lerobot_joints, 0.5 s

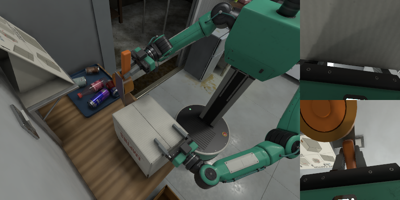R joints 32 35 -15 118 7 -72 32, 696 -343 1209, 95 -14 -27, 14 99 -4, 22. L joints 57 9 -52 50 135 -68 -90, 717 -74 1074, -13 -99 -1, 99 -13 0, 94. Torso joints 736. Base. Camera 1004 29 1667, -49 -36 -79, -67 73 9
{"right_j1.pos": 32.5, "right_j2.pos": 34.9, "right_j3.pos": -15.2, "right_j4.pos": 118.2, "right_j5.pos": 7.3, "right_j6.pos": -72.1, "right_j7.pos": 32.3, "right_grip.pos": 20, "left_j1.pos": 57.4, "left_j2.pos": 9.5, "left_j3.pos": -52.1, "left_j4.pos": 49.8, "left_j5.pos": 135.2, "left_j6.pos": -68.2, "left_j7.pos": -89.8, "left_grip.pos": 86, "t1.pos": 735.9, "forward.pos": 0.0, "left.pos": 0.0, "turn_left.pos": 0.0}

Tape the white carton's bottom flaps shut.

{"right_j1.pos": 36.1, "right_j2.pos": 31.8, "right_j3.pos": -17.8, "right_j4.pos": 117.3, "right_j5.pos": 5.2, "right_j6.pos": -75.0, "right_j7.pos": 32.0, "right_grip.pos": 0, "left_j1.pos": 57.1, "left_j2.pos": 9.1, "left_j3.pos": -52.2, "left_j4.pos": 48.7, "left_j5.pos": 134.9, "left_j6.pos": -68.5, "left_j7.pos": -90.8, "left_grip.pos": 86, "t1.pos": 735.1, "forward.pos": 0.0, "left.pos": -0.1, "turn_left.pos": 0.0}
